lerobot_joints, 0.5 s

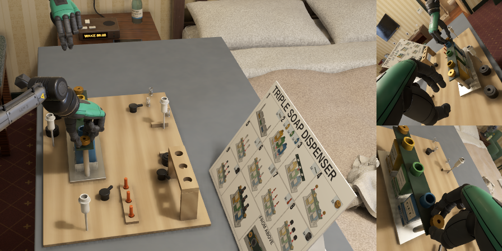R joints 139 54 -118 119 97 -47 20, 498 -95 130, 0 0 -100, 72 69 0, 17, tips 15 30 124, 24 61 125, 6 64 125, -10 41 61, -21 39 56. L joints 136 82 -110 100 143 -73 -66, 476 278 203, 13 -28 -95, -15 94 -30, 28, tips 15 -25 124, 24 -68 125, 7 -68 125, -10 -40 66, -21 -39 60. Torso joints 168. Base. Camera 482 -1174 902, 20 80 -56, 98 -22 4
{"right_j1.pos": 139.2, "right_j2.pos": 54.1, "right_j3.pos": -118.4, "right_j4.pos": 118.9, "right_j5.pos": 97.1, "right_j6.pos": -46.5, "right_j7.pos": 19.7, "right_grip.pos": 18, "right_thumb_x.pos": 15.2, "right_thumb_y.pos": 30.1, "right_thumb_z.pos": 124.0, "right_index_x.pos": 24.1, "right_index_y.pos": 60.6, "right_index_z.pos": 124.9, "right_middle_x.pos": 6.4, "right_middle_y.pos": 64.0, "right_middle_z.pos": 125.5, "right_ring_x.pos": -9.7, "right_ring_y.pos": 40.5, "right_ring_z.pos": 61.4, "right_little_x.pos": -20.6, "right_little_y.pos": 39.3, "right_little_z.pos": 56.0, "left_j1.pos": 136.4, "left_j2.pos": 81.8, "left_j3.pos": -110.0, "left_j4.pos": 100.1, "left_j5.pos": 143.3, "left_j6.pos": -72.8, "left_j7.pos": -65.9, "left_grip.pos": 29, "left_thumb_x.pos": 14.9, "left_thumb_y.pos": -25.0, "left_thumb_z.pos": 124.0, "left_index_x.pos": 24.2, "left_index_y.pos": -67.9, "left_index_z.pos": 125.5, "left_middle_x.pos": 6.6, "left_middle_y.pos": -68.0, "left_middle_z.pos": 125.3, "left_ring_x.pos": -9.9, "left_ring_y.pos": -40.1, "left_ring_z.pos": 66.1, "left_little_x.pos": -21.0, "left_little_y.pos": -38.7, "left_little_z.pos": 59.6, "t1.pos": 167.5, "forward.pos": 0.0, "left.pos": 0.0, "turn_left.pos": 0.0}

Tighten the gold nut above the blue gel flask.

{"right_j1.pos": 141.9, "right_j2.pos": 40.4, "right_j3.pos": -117.6, "right_j4.pos": 123.0, "right_j5.pos": 76.0, "right_j6.pos": -72.7, "right_j7.pos": 92.7, "right_grip.pos": 2, "right_thumb_x.pos": 17.1, "right_thumb_y.pos": 41.4, "right_thumb_z.pos": 120.9, "right_index_x.pos": 22.2, "right_index_y.pos": 54.8, "right_index_z.pos": 123.9, "right_middle_x.pos": 5.8, "right_middle_y.pos": 55.5, "right_middle_z.pos": 121.7, "right_ring_x.pos": -9.7, "right_ring_y.pos": 41.5, "right_ring_z.pos": 57.0, "right_little_x.pos": -21.0, "right_little_y.pos": 40.6, "right_little_z.pos": 51.8, "left_j1.pos": 136.3, "left_j2.pos": 81.7, "left_j3.pos": -110.0, "left_j4.pos": 100.2, "left_j5.pos": 143.2, "left_j6.pos": -72.7, "left_j7.pos": -66.0, "left_grip.pos": 29, "left_thumb_x.pos": 15.0, "left_thumb_y.pos": -24.8, "left_thumb_z.pos": 124.0, "left_index_x.pos": 24.2, "left_index_y.pos": -67.9, "left_index_z.pos": 125.5, "left_middle_x.pos": 6.6, "left_middle_y.pos": -68.1, "left_middle_z.pos": 125.3, "left_ring_x.pos": -9.9, "left_ring_y.pos": -40.1, "left_ring_z.pos": 65.8, "left_little_x.pos": -20.7, "left_little_y.pos": -38.7, "left_little_z.pos": 59.7, "t1.pos": 168.3, "forward.pos": 0.0, "left.pos": 0.0, "turn_left.pos": 0.0}
